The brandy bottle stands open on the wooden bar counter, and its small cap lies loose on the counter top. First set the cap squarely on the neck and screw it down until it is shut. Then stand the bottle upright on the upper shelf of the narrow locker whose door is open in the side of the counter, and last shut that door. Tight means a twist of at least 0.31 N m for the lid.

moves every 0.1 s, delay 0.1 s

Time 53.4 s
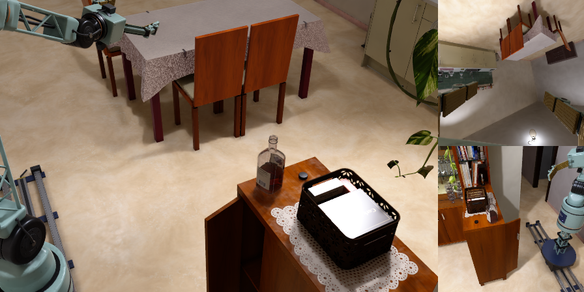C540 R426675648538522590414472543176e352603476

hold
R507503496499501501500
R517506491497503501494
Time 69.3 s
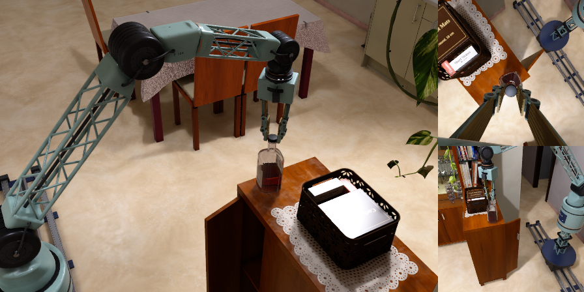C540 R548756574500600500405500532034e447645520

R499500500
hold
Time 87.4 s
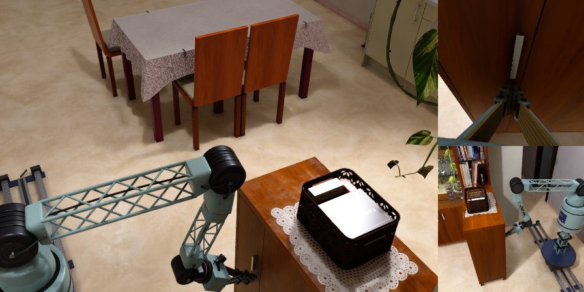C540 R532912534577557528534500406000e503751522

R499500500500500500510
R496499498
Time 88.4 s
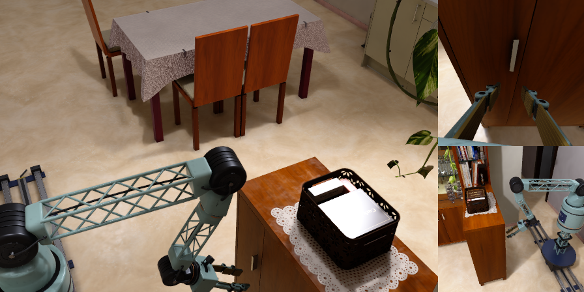C540 R519906528577558528534500406062e503750520

R486495492501500499508
R489496494
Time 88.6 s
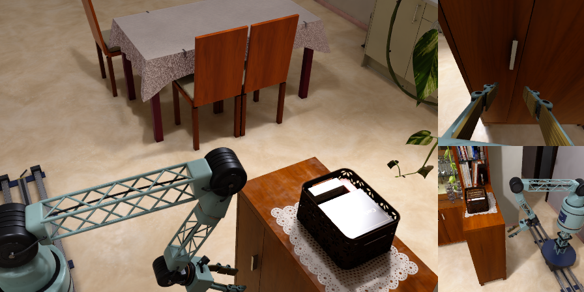C540 R516904526577558528534500406074e504751520

R492497496500500500500
hold
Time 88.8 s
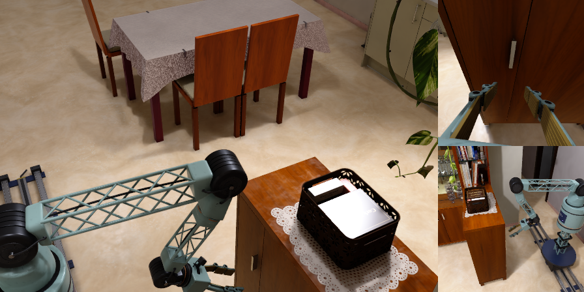C540 R513903524577557528534500406080e504752519

R499500499
hold
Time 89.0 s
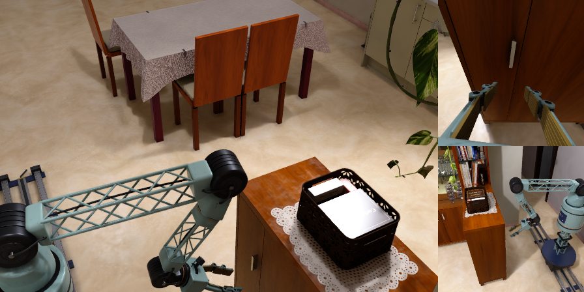C540 R512903524577558528534500406081e504752519

hold
hold
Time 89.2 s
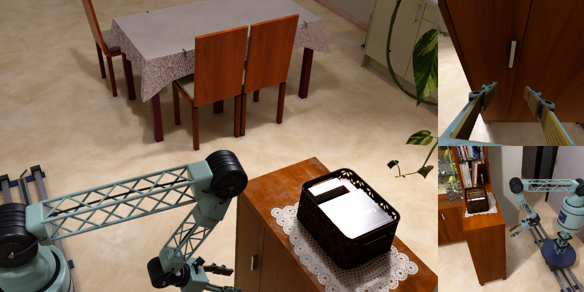C540 R512903524577558528534500406081e504752518

hold
hold
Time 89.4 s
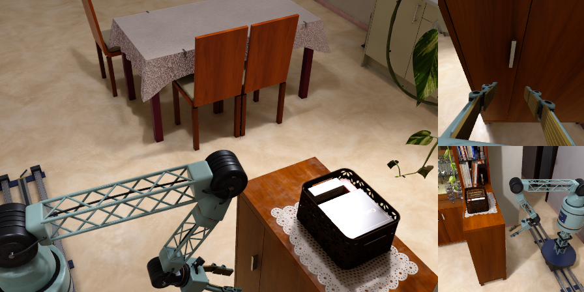C540 R512903524577558528534500406081e504752518

hold
hold
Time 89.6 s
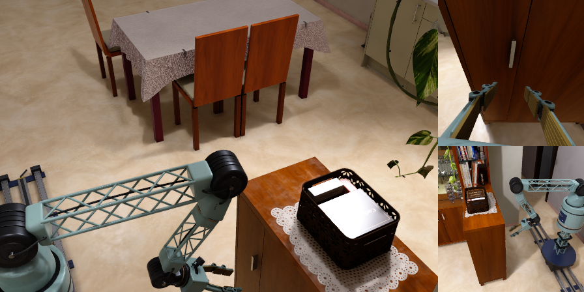C540 R512903524577558528534500406081e504752518

hold
hold
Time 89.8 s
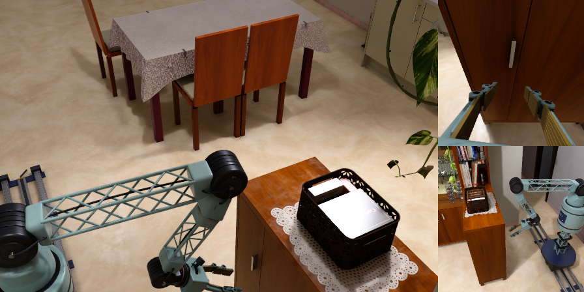C540 R512903524577558528534500406080e504753518

done
